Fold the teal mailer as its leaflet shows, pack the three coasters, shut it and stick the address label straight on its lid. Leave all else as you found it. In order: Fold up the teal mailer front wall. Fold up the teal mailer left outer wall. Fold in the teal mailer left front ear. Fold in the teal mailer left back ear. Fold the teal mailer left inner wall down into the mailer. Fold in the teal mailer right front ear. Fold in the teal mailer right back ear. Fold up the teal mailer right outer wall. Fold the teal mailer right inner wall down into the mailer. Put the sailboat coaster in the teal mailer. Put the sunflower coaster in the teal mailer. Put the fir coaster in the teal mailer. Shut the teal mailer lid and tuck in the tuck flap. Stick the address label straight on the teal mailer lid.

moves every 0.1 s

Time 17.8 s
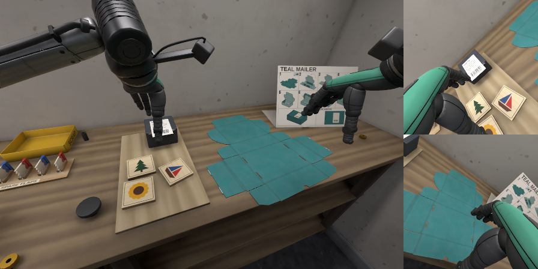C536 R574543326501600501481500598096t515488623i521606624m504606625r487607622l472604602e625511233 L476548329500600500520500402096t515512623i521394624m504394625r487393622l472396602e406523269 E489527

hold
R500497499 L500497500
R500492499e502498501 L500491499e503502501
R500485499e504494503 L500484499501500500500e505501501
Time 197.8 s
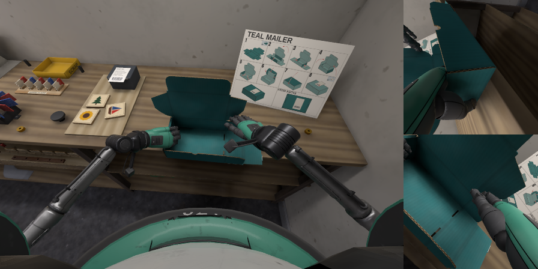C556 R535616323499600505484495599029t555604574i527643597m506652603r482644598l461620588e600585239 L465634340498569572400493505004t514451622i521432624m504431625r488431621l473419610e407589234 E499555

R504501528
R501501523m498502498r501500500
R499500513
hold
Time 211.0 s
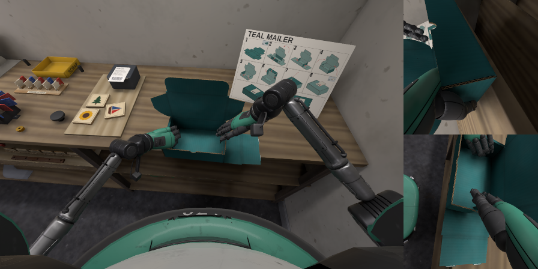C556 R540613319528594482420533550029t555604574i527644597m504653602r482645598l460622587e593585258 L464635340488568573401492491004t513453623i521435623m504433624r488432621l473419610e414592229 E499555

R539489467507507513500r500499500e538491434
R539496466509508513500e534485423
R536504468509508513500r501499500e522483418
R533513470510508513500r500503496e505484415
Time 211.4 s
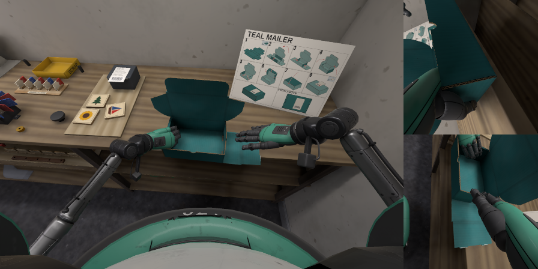C556 R554612307509599494422511561029t555604574i527644597m504653602r483640603l460621588e606580228 L464635340488568573401492491004t513453623i521435623m504433624r488432621l473419610e413592229 E499555

R532523471510508513500e488487416
R531532473510508512500
R526532478508507509500
R514519488504504504500
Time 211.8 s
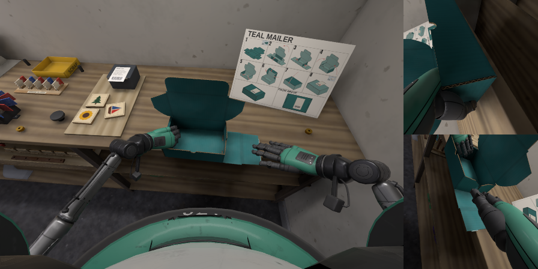C556 R565623297493600507428490569029t555604574i527644597m504653602r483642602l460621588e599575199 L464635340488567573401492491004t513453623i521435623m504433624r488432621l473419610e413592229 E499555

hold
R500501501500500500500
hold
hold
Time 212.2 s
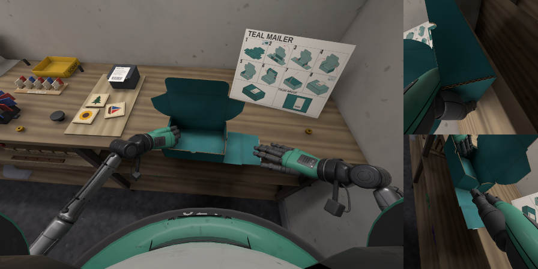C556 R565623297493599507428490569029t555604574i527644597m504653602r483642602l460621588e598574196 L464635340488568573401492491004t513453623i521435623m504433624r488432621l473419610e413592229 E499555

L502503498t503483493i500504499m500504499r500502500
L502500498t500498500i500501500m500501500r500501500
L502498499t500501500i500499500m500499500r500499500l500499500
L502497500t500501500i500499500m500498500r500498500l500498500
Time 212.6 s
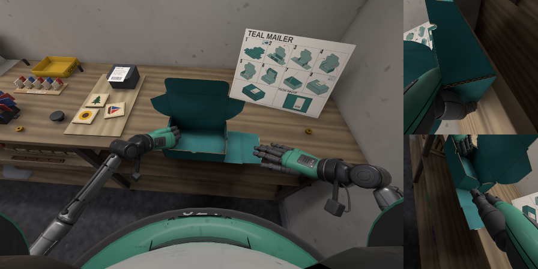C556 R565623296493599507428490569029t555604574i527644597m504653602r483642602l460621588e598574196 L465634339488567573401492491008t513456624i521433624m504432625r488431622l473418610e413592228 E499555

L502497500t500501499i500498500m500498500r500497500l500497500
L502497499t500502499i500497500m500497500r500497500
L502498499500500500500t501514500i500491501m500492500r500492500l500493499
L502498500i500496501m500498500r500499500l500498500
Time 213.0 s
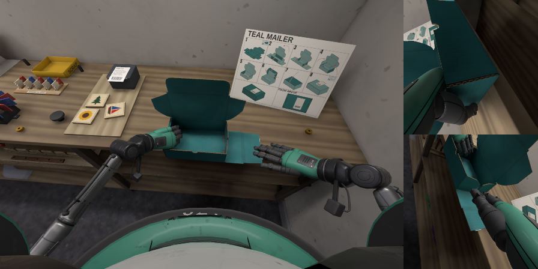C556 R565623297493599507428490569029t555604574i527644597m504653602r483642602l460621588e598574196 L466634339488567573401492491021t513463623i521427624m504426625r488425622l472412609e414592227 E499555

L502497500498501500500t501517501i500492501m500494500r500495500l500495499
L502496500496502500500t501516501i500489501m500491501r500492500l500492497e502501504
L501495500493503501500t501518501i500483501m500485501r500486500l500487495e501500510
L501493501490503501500t501518500i500482500m500483500r500484500l500487494
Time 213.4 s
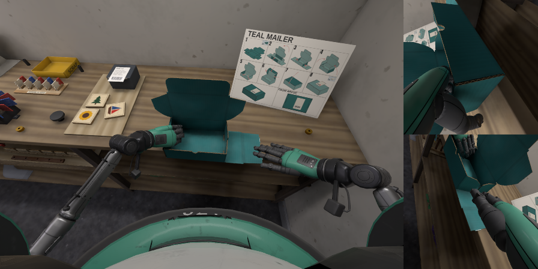C556 R565624297493599507428490569029t555604574i527644597m504653602r483642602l460621588e598574196 L466632339489572569401491494055t515483625i521412626m504414626r488415622l472402606e414593230 E499555

L501492501488504501500t500517500i500483500m500484500r500485500
L501492501487504501500i500491500m500491500l500496498
L501492500488505501500i500498500m500498500r500497500
L501492500488504500500t500508500i500498500m500497500r500496500
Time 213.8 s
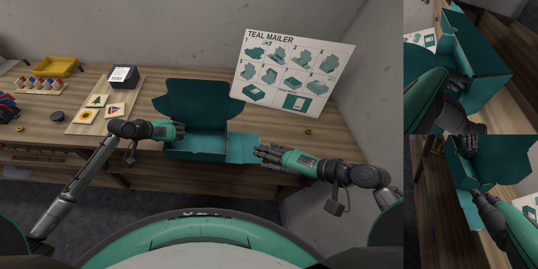C556 R565624297493599507428490569029t555604574i527644597m504653602r483642602l460621588e598574196 L467629338492582556401489502080t514497625i521401626m504403626r488403622l472396603e413592238 E499555

L502495500487503501500t500509500i500494499m500494500r500494500
L503497500486502503500i500496499m500495500r500496500
L505498499485500505500i499500500m500499500r500499500
L506499499485497507500i500502501m500502500
